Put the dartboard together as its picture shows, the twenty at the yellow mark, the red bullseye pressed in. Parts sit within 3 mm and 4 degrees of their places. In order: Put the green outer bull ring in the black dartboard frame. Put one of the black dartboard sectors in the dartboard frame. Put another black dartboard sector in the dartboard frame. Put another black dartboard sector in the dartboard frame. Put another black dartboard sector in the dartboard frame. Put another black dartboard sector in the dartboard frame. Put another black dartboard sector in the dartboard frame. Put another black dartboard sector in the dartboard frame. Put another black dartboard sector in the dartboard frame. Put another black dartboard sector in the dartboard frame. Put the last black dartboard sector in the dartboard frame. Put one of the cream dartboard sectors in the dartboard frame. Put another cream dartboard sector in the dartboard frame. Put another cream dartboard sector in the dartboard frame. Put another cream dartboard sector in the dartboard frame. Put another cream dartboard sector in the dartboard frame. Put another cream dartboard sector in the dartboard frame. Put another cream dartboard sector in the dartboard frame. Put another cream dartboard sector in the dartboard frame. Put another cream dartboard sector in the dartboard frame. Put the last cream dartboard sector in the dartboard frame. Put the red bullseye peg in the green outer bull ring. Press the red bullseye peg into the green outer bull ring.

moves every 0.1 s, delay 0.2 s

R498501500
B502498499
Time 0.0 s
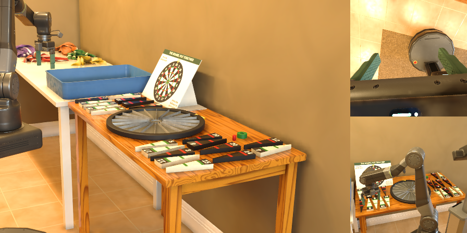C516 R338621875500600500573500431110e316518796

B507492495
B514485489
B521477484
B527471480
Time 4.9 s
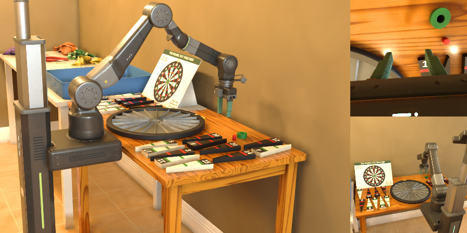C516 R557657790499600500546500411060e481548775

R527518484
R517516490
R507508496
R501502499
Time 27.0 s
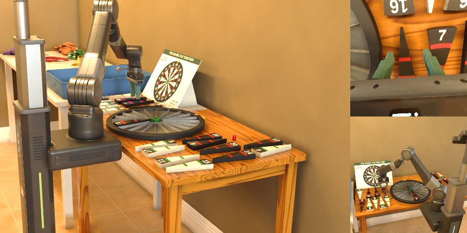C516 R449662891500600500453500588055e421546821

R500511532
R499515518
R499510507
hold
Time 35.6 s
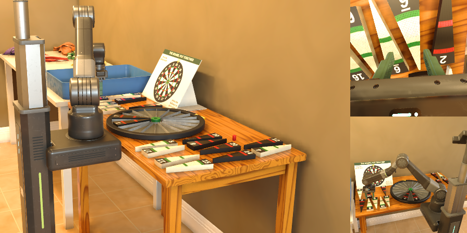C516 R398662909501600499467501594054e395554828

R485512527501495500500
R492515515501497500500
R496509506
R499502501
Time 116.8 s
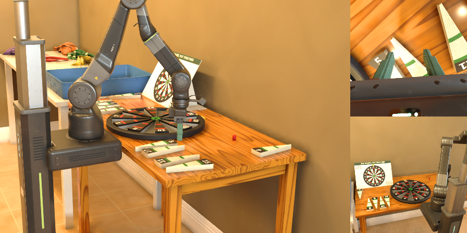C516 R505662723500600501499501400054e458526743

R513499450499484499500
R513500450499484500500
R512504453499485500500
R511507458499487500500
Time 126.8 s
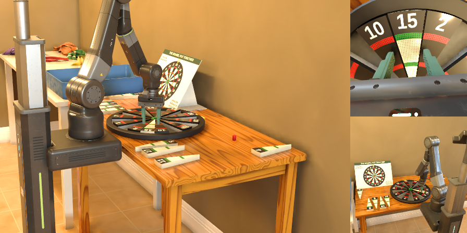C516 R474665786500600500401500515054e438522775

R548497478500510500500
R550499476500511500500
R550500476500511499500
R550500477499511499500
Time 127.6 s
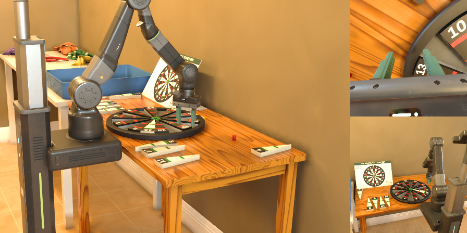C516 R514662768499600500411499545054e460529765

R549500477499511499500
R549499477500511499500
R549499477500511500500
R549499477500512500500
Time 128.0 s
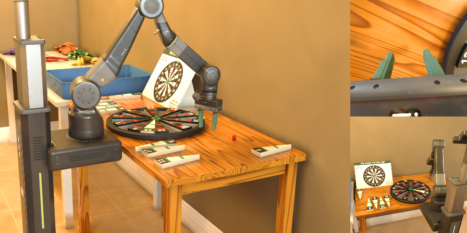C516 R537662758500600500420500559054e473537760

R549500478500511499500
R549499478499511499500
R549499478499511499500
R549499477500511499500
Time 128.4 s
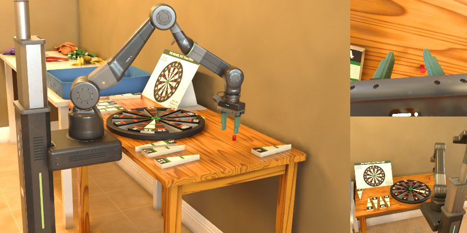C516 R559662748499600501431499573054e486547755

R549500477500511499500
R547503478500511499500
R543506481500510499500
R531511487500507499500
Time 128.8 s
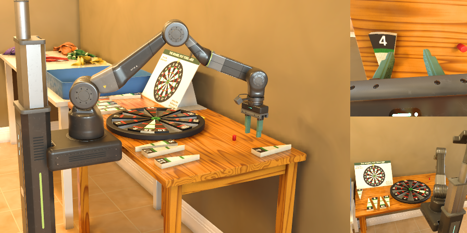C516 R582662738500600500445500583054e499563750

R517515492500504499500
R507509496
hold
hold
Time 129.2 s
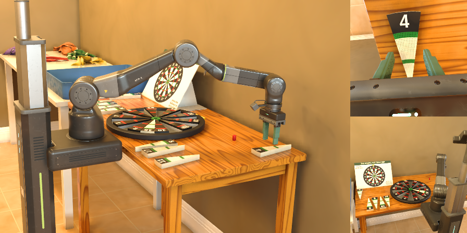C516 R596668731500600500455499589054e508582746

hold
hold
R498499502
hold
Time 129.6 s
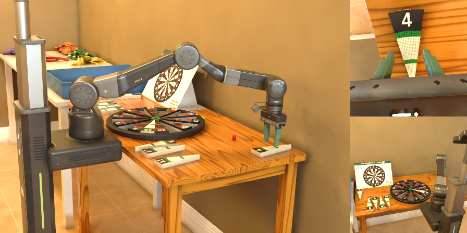C516 R597668731500600500455500589054e509583746

hold
hold
R499503501
R498508501
R498511501
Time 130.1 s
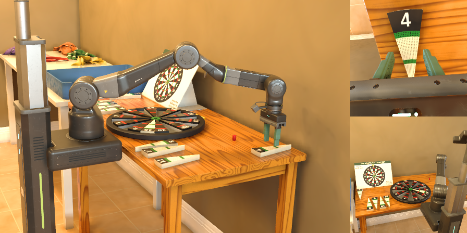C516 R597668731500600500455500589054e509582746

R499510500
R499507500
R499504500
hold
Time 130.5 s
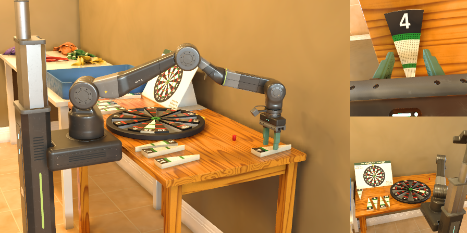C516 R596673732500600500455500589054e509584747

hold
R499499500500500500477
hold
hold
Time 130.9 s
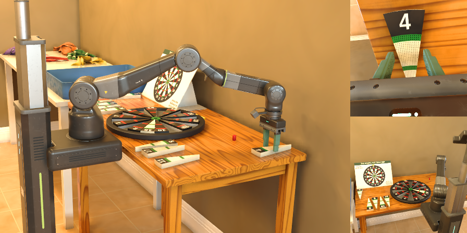C516 R597674732500600500455500589054e510585746

R498499501
R498497501500500500490
R499489501500500500490
R498479501500499500490
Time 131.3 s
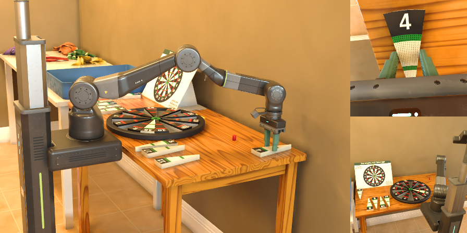C516 R597674731500600500455500589040e510585746

R493470505500496500500
R487466510500492500500
R479473516499486500500
R473483520499482500500
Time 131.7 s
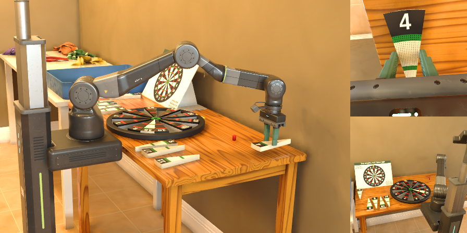C516 R596667732500600501452499588040e508580747

R472491523500481500500
R472495523500481500500
R472497523500481501500
R471498522500481501500
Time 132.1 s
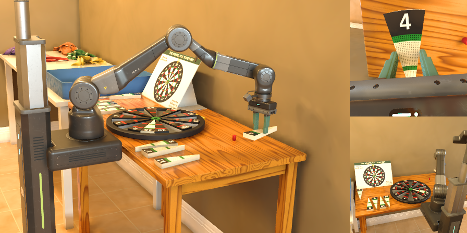C516 R585659741501600500432501573040e500564751

R471499522500481500500
R472498523500481500500
R472498523500481500500
R472499522500481500500
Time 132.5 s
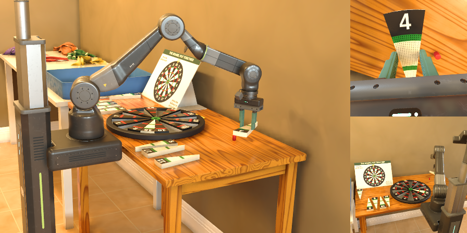C516 R573658750500600500413500550040e492554756

R472499522501481500500
R472499523500481501500
R472499523500481501500
R472498522500481500500
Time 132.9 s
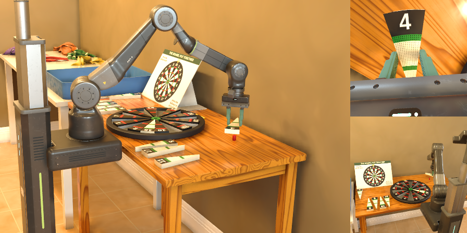C516 R561658760501600500402501522040e484547761

R472498522500482500500
R472499522500481500500
R472499522500481500500
R472499522500481500500
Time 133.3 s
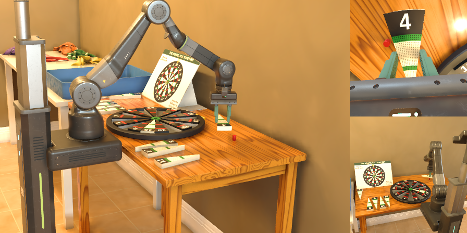C516 R549658770500600500400500493040e477541766

R472499522500481500500
R472499522500481501500
R472499522500481501500
R472499522501481500500
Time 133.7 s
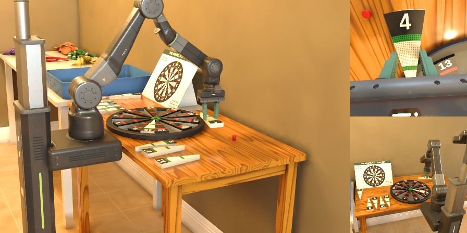C516 R537658780501600500407501464040e469536770

R472499522501481500500
R472499522500481500500
R473499522500481500500
R472501522500481500500
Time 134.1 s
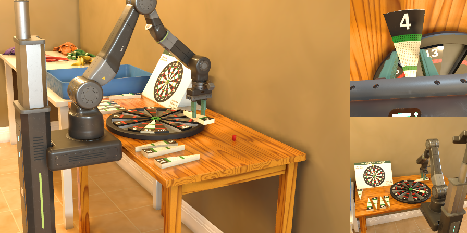C516 R524658790500600500422500438040e462533775

R473503521500482500500
R474506520500483501500
R481511515500487501500
R488515508500492500500
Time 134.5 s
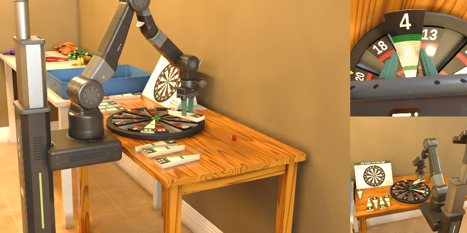C516 R512659800501600500443500418040e455530779

R494510503
R498502500501499500500
hold
hold
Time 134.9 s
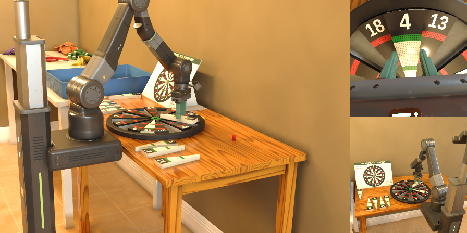C516 R506664805500600500455500411040e454532783

hold
hold
R500500499
hold
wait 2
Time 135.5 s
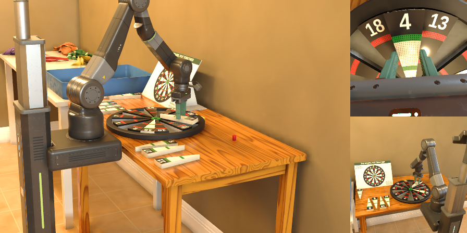C516 R507664805500600500455500411040e455532783

R499503499
R499507499
R499508499
R499506499
R499504499
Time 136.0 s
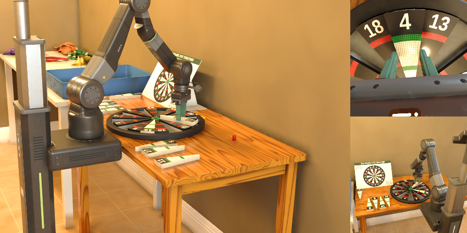C516 R507666805500600500455500411040e456533784

R500504500
hold
R499501499500500500515
hold
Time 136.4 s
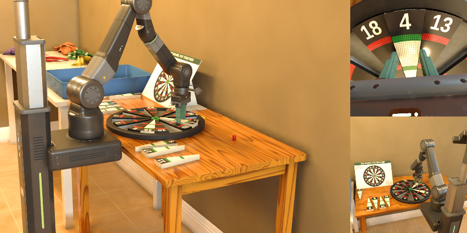C516 R507669805500600500455500411040e457534785

hold
hold
hold
hold
hold
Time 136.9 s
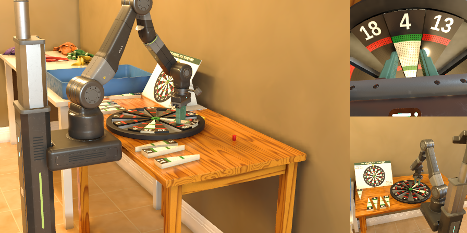C516 R507669805500600500455500411040e457534785

hold
hold
hold
R499491498
R499483494500499500500
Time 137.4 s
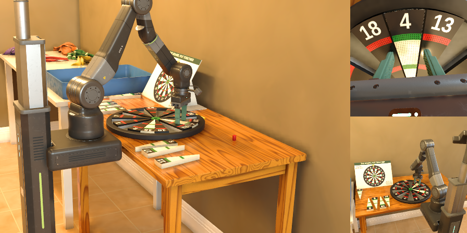C516 R507669805500600500455500411055e457534785

R498483480500495500500
R498488466500491500500
R497493455500489500500
R496497449500488500500
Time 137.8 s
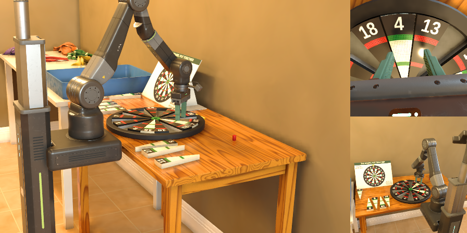C516 R506663799500600500460500408055e455531781

R495499446500487500500
R495500446499486500500
R496499446499486499500
R496499446499486499500
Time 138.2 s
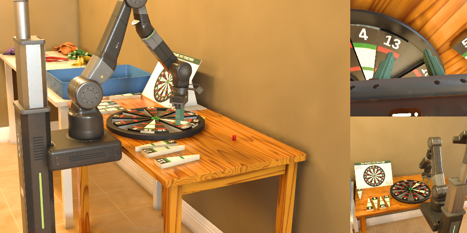C516 R505662779500600501476501403055e454527770

R495499446499487500500
R496500446500487500500
R496500446500486500500
R496500446499486500500
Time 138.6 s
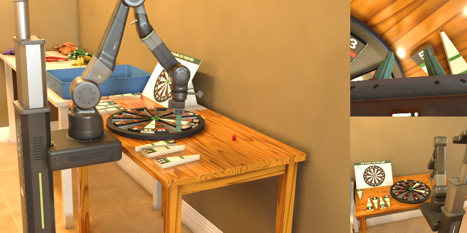C516 R503662752500600501499501400055e454525758

R496500446499487500500
R496499446499487500500
R496499446499486500500
R496501446499486500500
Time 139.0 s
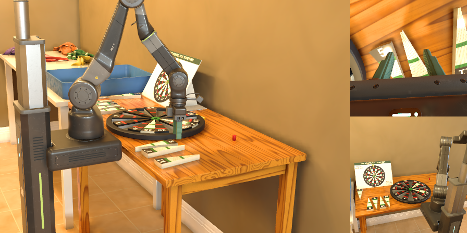C516 R501662728500600501520501402055e456525746

R497504448499487500500
R497506453499488500500
R497512467499492500500
R499515481499495500500
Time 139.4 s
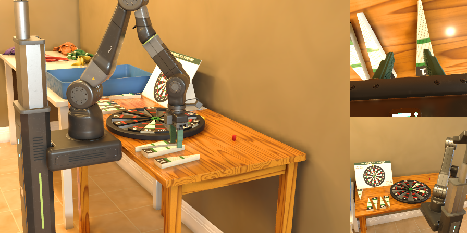C516 R500663705500600501540501408055e458526733

R500510492
R500503498
hold
hold
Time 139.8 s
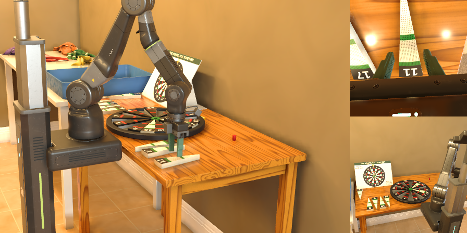C516 R500668697500600501546501411055e462530727

hold
hold
R499499501
R499499502
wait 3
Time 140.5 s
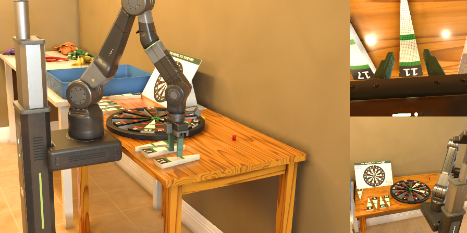C516 R500668697500600500546501411055e463530727

R499505500
R499510500
R500511501
R500510501
R499508501
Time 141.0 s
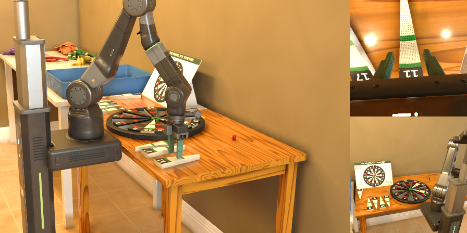C516 R500671697500600500546501411055e465531726

R499504500
R499502500
hold
hold
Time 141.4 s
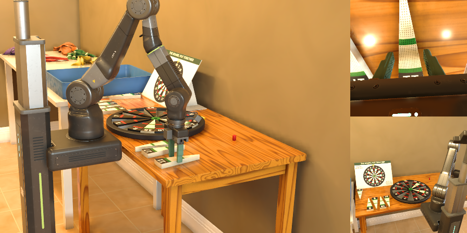C516 R500674697500600500546501411055e467533725

R499499501500500499477
hold
hold
hold
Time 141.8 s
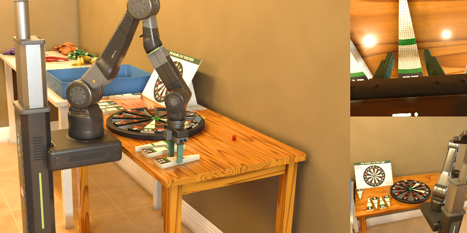C516 R500675697500600500546500411055e467534725

R500498500499500500490
R500490500499500500490
R499481502500500500490
R497472507500502500500
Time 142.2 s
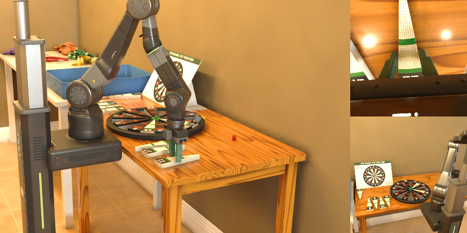C516 R500674697500600500546500411040e467533725

R495468514500505500500
R492473529500508500500
R490482542500512500500
R488490549500514500500
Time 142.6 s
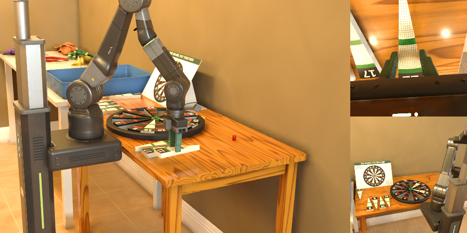C516 R499663700500600500543500410040e458527730

R487496551501515500500
R487499551501515500500
R487499552501515500500
R487499552501515500500
